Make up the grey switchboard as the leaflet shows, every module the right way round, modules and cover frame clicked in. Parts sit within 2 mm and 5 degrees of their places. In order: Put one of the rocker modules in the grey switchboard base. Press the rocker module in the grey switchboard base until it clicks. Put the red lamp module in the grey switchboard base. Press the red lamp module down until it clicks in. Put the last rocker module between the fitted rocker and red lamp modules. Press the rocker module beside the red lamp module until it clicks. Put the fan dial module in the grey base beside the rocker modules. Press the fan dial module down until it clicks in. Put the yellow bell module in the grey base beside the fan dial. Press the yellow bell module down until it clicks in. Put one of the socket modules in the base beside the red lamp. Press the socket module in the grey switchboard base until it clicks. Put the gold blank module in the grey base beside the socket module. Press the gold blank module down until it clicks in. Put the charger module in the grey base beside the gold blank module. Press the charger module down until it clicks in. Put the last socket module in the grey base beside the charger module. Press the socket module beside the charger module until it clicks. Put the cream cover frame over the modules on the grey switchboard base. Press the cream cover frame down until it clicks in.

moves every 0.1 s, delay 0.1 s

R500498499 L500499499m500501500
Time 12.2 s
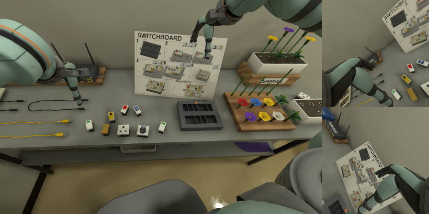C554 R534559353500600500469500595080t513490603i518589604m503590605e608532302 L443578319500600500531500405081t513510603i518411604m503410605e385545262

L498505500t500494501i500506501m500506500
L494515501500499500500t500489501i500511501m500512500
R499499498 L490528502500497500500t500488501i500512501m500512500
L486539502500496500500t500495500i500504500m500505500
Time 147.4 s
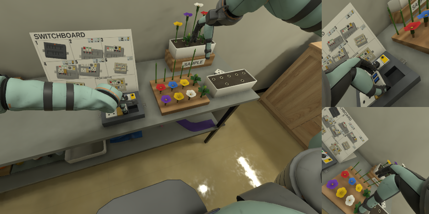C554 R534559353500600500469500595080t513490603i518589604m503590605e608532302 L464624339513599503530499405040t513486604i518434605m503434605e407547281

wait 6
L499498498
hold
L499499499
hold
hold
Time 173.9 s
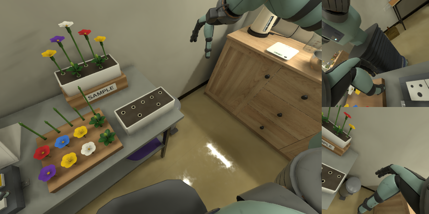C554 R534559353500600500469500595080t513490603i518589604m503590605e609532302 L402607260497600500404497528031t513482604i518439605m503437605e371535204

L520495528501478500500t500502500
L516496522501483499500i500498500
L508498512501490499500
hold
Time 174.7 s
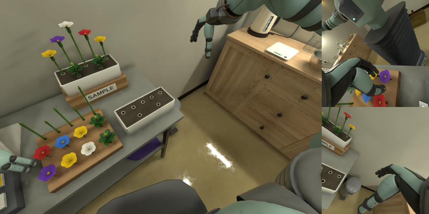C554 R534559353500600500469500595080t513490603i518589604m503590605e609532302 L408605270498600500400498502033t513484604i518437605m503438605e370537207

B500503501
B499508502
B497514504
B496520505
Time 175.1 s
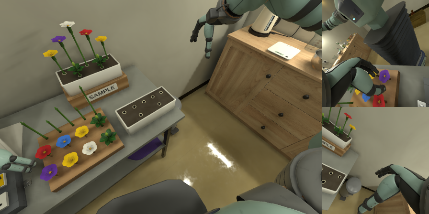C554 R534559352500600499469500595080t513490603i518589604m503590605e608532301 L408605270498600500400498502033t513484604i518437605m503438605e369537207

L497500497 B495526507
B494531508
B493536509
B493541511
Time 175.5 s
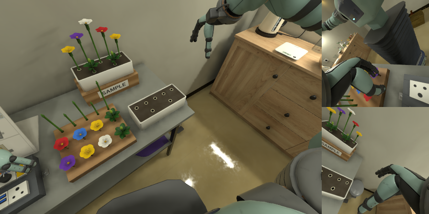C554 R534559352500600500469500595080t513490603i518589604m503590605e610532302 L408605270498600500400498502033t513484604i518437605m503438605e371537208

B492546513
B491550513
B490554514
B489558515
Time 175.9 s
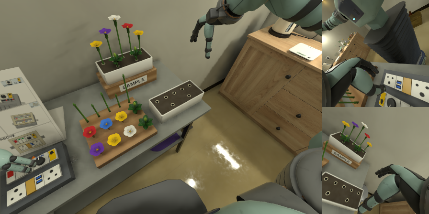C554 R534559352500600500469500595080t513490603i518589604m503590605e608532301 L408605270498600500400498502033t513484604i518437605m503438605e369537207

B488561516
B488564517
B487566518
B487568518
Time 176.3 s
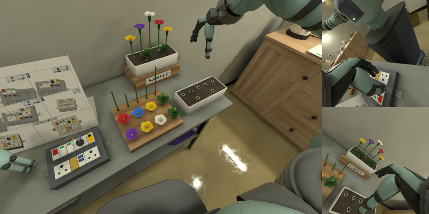C554 R534559352500600500469500595080t513490603i518589604m503590605e608532302 L408605270498600500400498502033t513484604i518437605m503438605e369537207

B487569518
B486571519
B486571519
B486571519
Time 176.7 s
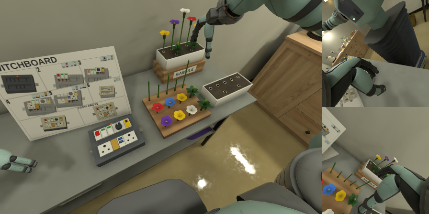C554 R534559352500600500469500595080t513490603i518589604m503590605e609532302 L408605270498600500400498502033t513484604i518437605m503438605e370537207

B486570519
B487569518
B487568518
B487567518
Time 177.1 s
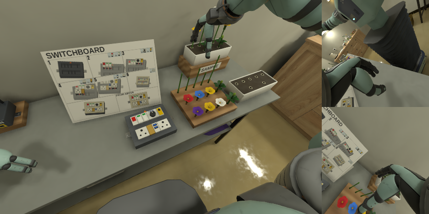C554 R534559353500600500469500595080t513490603i518589604m503590605e613532303 L408605270498600500400498502033t513484604i518437605m503438605e373537210

B488564517
B489561516
B489557515
B490553514
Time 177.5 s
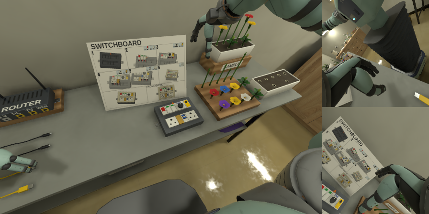C554 R534559353500600500469500595080t513490603i518589604m503590605e613532303 L408606270498600500400498502033t513484604i518437605m503438605e373537210

B491550513
B491546512
B492541511
B494536510
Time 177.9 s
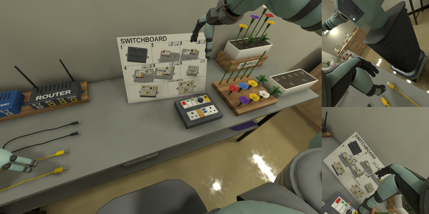C554 R534559353500600500469500595080t513490603i518589604m503590605e612532303 L408606271498600500400498502033t513484604i518437605m503438605e372537209

B495531508
B495525507
B496519505
B498514503
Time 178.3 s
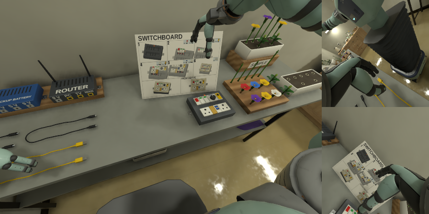C554 R534559353500600500469500595080t513490603i518589604m503590605e610532302 L409606271498600500400498502033t513484604i518437605m503438605e370537208

B499508502
hold
hold
hold
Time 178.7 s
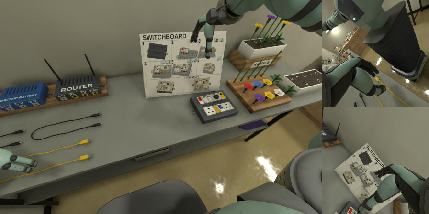C554 R534559353500600500469500595080t513490603i518589604m503590605e609532302 L408605271498600500400498502033t513484604i518437605m503438605e370537208

hold
hold
L490503505500495500500
L481507513500489500500
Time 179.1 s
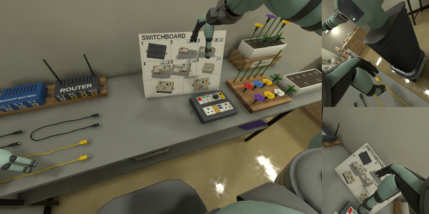C554 R534559353500600500469500595080t513490603i518589604m503590605e608532302 L408606271498600500400498501033t513484604i518437605m503438605e369537207

L473511520500482500500
L466513524500477500500
L462513522501474500500
L460511519501472501500
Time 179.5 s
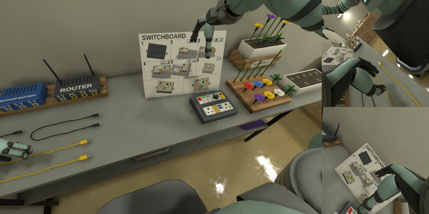C554 R534559353500600500469500595080t513490603i518589604m503590605e608532302 L394611280499600499404499472033t513484604i518437605m503438605e369540209

L460509515501472501500
L461507512501473500500
L461506509501473500500
L461505507501472501500
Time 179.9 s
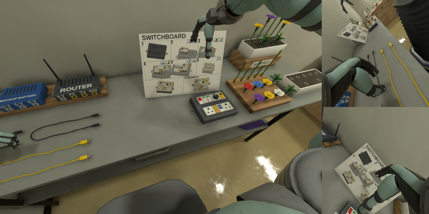C554 R534559353500600500469500595080t513490603i518589604m503590605e609532302 L377616287500600499423499436033t513484604i518437605m503438605e369542209

L461504506501472501500
L461504505500472501500
L461504504500472501500
L461503504501473501500
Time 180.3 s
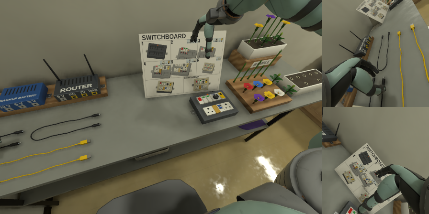C554 R534559353500600500469500595080t513490603i518589604m503590605e609532302 L357619290500600499461499408033t513484604i518437605m503438605e369544208

L460503503501473501500
Re499500501 L459503503501472501500e499502508
L458502503501472501500e499502511
L457502502501472501500
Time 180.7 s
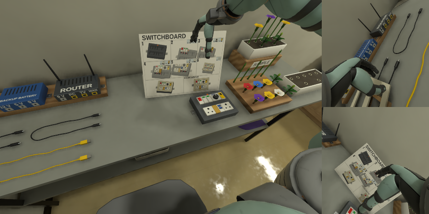C554 R534559353500600500469500595080t513490603i518589604m503590605e609532302 L339621291500600499502499400033t513484604i518437605m503438605e368545211

L455503502500473501500
L454504503500474501500
L458504502501477501500
L465504501501481501500
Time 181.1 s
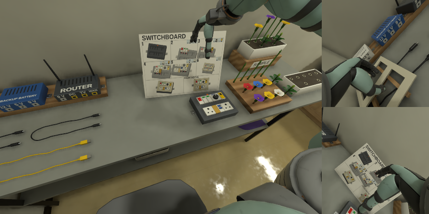C554 R534559353500600500469500595080t513490603i518589604m503590605e609532302 L321623292501600500536499407033t513484604i518437605m503438605e368548216

L478505501500488501500
L490506500500494501500
L497504500
L500501500500499501500
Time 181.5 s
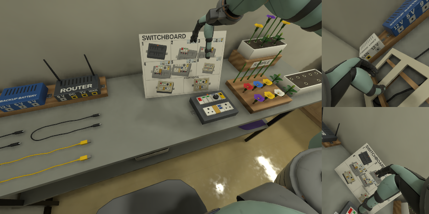C554 R534559353500600500469500595080t513490603i518589604m503590605e609532302 L313626293500600500549500413033t513484604i518437605m503438605e369554222

hold
L501498499
hold
hold
L500503499
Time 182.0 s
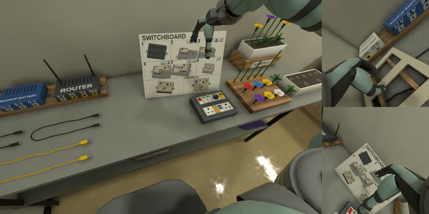C554 R534559353500600500469500595080t513490603i518589604m503590605e609532302 L312627293500600500550500413033t513484604i518437605m503438605e369554223

L500508499
L501512500
L501512500t500498500i500502500m500502500
L501509499i500501500m500500501
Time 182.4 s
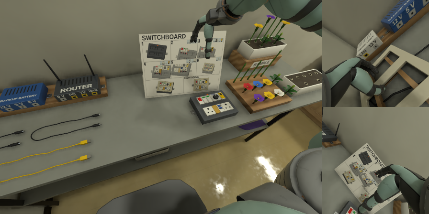C554 R534559353500600500469500595080t513490603i518589604m503590605e609532302 L312632293500600500550500413033t513484604i518438605m503438605e369557224

L501506499t500493500i500504500m500502500
Lt500500501i499500500m500501500
Lt500495499i500503499m500503499
Lt500499500i500501500m500502500
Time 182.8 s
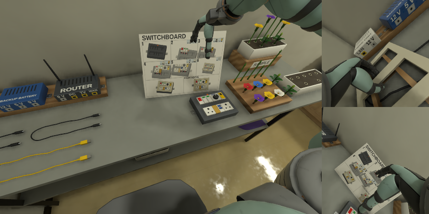C554 R534559353500600500469500595080t513490603i518589604m503590605e609532302 L312634293500600500550500413027t513480604i518440605m504440605e369560225

Lt500496500i500503500m500505500
hold
L501499499t500496500i500504500m500505500
Lt500496500m500505500
Lt500501500i500503500m500499500
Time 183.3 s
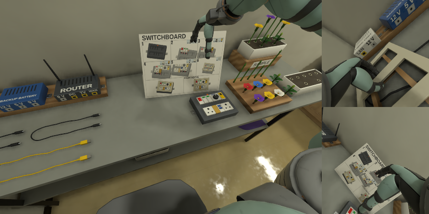C554 R534559353500600500469500595080t513490603i518589604m503590605e609532302 L312634293500600500550500413020t513476605i518444605m504444605e369560225

Lt500498499i500501500m500501499
Lt501491498i500503499m500502499
Lt501486496i500506498m500505498
Lt501486496i500507498
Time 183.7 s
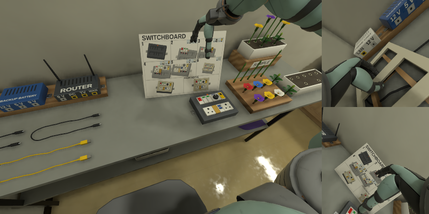C554 R534559353500600500469500595080t513490603i518589604m503590605e609532302 L312634293500600500550500413018t513475604i518445605m503445605e369560225

L501497499m500506498
L501494499
L502489500
L502484499i499508498
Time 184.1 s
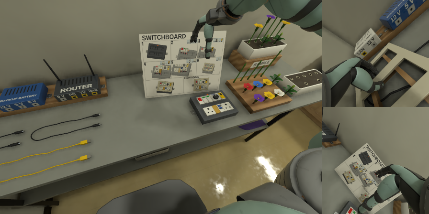C554 R534559353500600500469500595080t513490603i518589604m503590605e609532302 L312633293500600500550500413017t513474604i518445605m503445605e369559225

L502480499
L510481504e499482499
L519484508
L529483512
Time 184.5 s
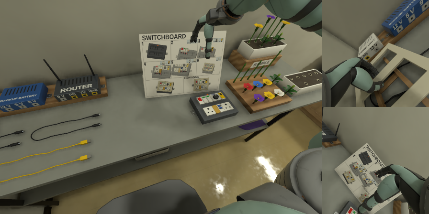C554 R534559353500600500469500595080t513490603i518589604m503590605e609532302 L315627294499600500550500413016t513475604i517445605m503446605e369553223

L536481514
L534482513500499500500
L526486510500498500500
L514492505
